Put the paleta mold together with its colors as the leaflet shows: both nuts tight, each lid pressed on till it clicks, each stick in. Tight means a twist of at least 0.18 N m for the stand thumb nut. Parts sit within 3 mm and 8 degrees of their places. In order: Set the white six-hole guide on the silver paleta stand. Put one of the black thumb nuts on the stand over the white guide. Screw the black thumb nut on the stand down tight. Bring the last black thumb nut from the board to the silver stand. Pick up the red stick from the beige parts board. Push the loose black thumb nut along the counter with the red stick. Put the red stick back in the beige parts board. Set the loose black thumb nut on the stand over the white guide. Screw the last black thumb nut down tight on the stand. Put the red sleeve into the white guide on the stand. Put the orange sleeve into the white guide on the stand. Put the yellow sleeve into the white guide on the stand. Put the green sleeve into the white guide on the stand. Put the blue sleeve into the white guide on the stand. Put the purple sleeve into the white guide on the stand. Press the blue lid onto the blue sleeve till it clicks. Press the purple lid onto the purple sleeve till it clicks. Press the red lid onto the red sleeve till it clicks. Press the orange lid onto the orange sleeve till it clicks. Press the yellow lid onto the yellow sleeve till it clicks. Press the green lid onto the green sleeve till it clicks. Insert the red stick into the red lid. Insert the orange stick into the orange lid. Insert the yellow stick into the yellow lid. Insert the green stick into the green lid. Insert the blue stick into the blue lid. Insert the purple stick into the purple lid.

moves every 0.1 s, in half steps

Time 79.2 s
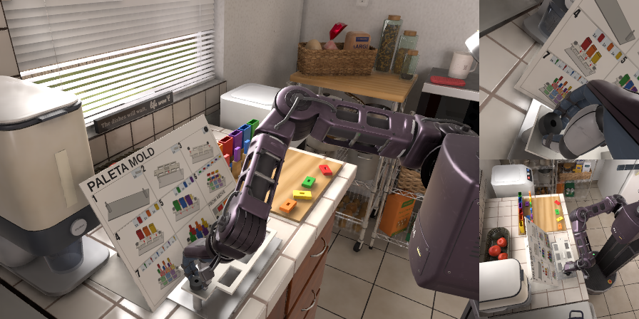C529 R485640382501600500427500568017t514524604i518556605m505549602r491536547l482535543e529564420

hold
hold
R490498498500520502500e498490475
R490498498500538502500e499482456
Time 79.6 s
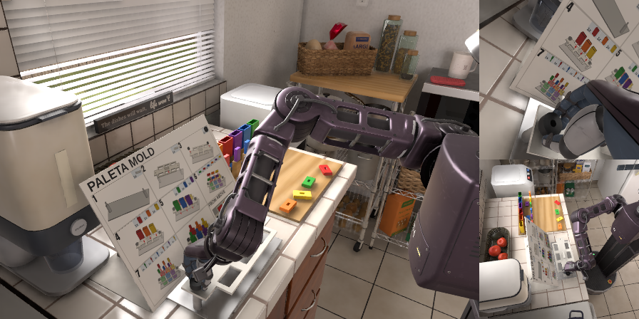C529 R485640382501600500435501576017t514523604i518556605m505549602r491536547l482535543e529564418

R488498497500530502500e499484463
Re500492484
hold
R488498499502502500500
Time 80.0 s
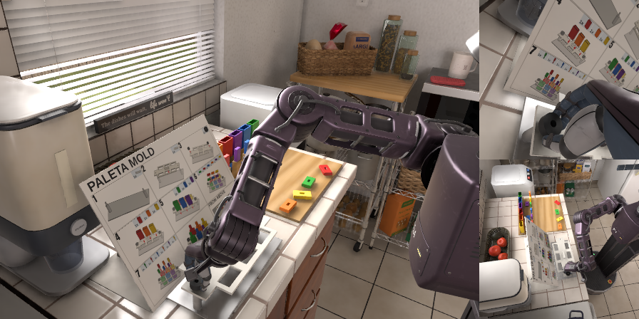C529 R486640382501600500442501581017t513523604i518556605m505549602r491536547l482535543e529562413

hold
Rt508530487m500497498
hold
R490498500500512502500e500496490
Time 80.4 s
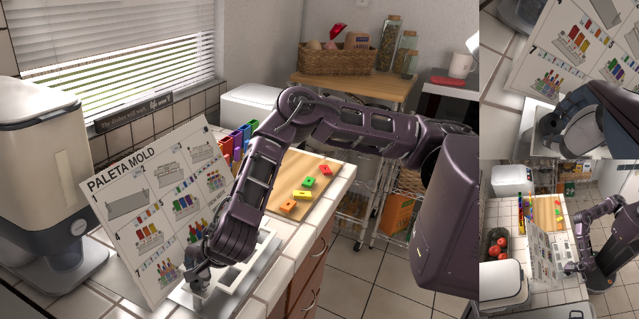C529 R485640382501600500443501582017t513523604i518556605m504549602r491536547l482535543e529562413

R490498500500530502500e500492467
R490498500501534502500e501490461
R490498500501520502500e501494478
Re500496490
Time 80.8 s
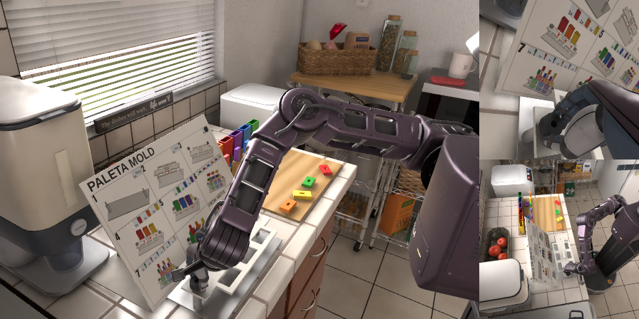C529 R486640382501600500457500590017t512524604i518556604m504550602r491536547l482535543e529561407

hold
hold
R489498501500520502500e501496478
R489498501500536502500e504492460
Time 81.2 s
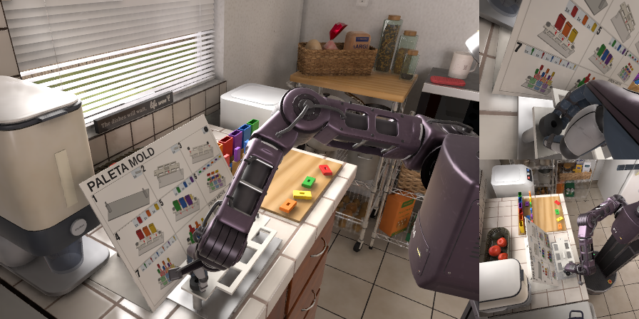C529 R486640382501600500465501594017t512524604i518556604m504550602r491536547l482535543e529560406

R490498500501530502500
R489496501501514502500
hold
hold
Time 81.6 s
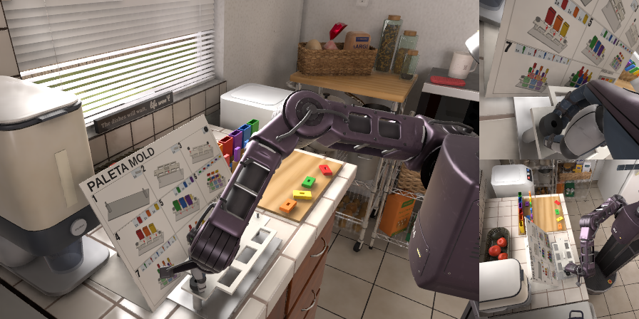C529 R486640381501600500474501596017t511524604i518556605m504550602r491536547l482535543e529560401

R491498504502520500500e504498476
R491498504502536500500e505500456
R491498504501530502500e504500466
R491498504
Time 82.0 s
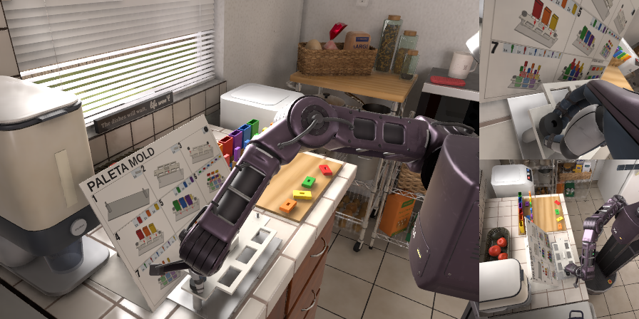C529 R486640381501600500490500600017t512524604i518556605m504550602r491536547l482535543e530560396

hold
hold
Rt506515495i500492498m500498499
Rt500501500i500499500m500499500
R490498506500502502500t500498500i500502500m500502500
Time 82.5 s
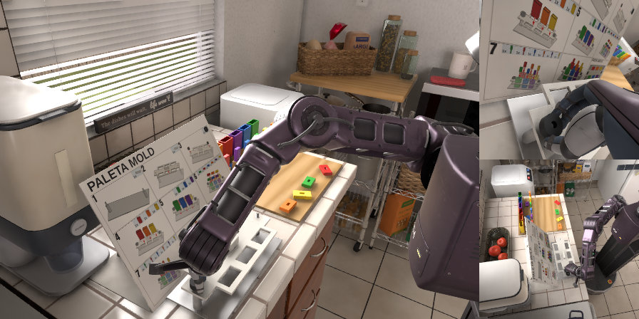C529 R485640381501600500491500600019t510522604i519557605m504550603r491536547l482535543e530560395

Rt501497500i499504500m500505500
R493498502500502500500t502495500i500507501m500507501r500500501l500500501
R498500501502494500500t504496500i501503501m501508502r500498505l500499504
R500500500502456500500t505498500i501500500r500499504e498490534
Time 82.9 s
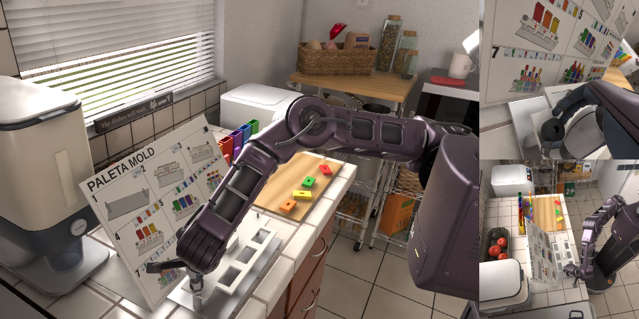C529 R484640382501600500486500599032t512515604i519562606m505559604r491534550l482534545e530560396

R502500500500416500500t503500500i501499500r501498504l500499502e497486580
R502498500498392500500t500502500r500500504l501499503e497498613
R502498500498386501500m500501501r500500504e501516626
R500498498498384501500l501499502
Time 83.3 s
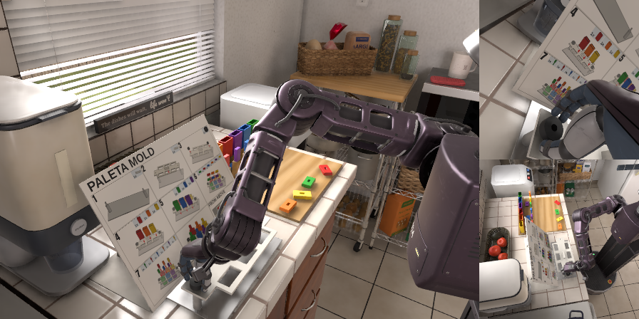C529 R484640382501600500422500563032t513517604i520561605m505561605r492534554l482533549e529560415

R502500499500394502500t500505500i500495500m500496500l500500502e516514601
R503498497500430500500t500505500m500495500r500500501e513518571
R502498499500472500500t500505500i500494500m500495500e506524541
R500500498t500505500m500495500
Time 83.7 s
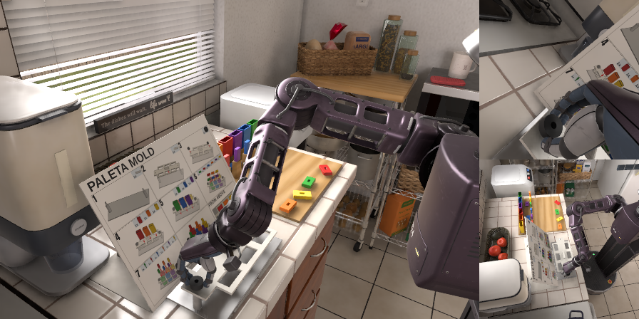C529 R484639382500600501403500526024t513520605i520557606m505556605r492534556l482533550e532563430

Rt500499500i500499500m500495500e500514508
R500500498500500500500m500495500
Rm500497500
R502500499500498500500t501514497i499492498m500496498r500500499l500500499
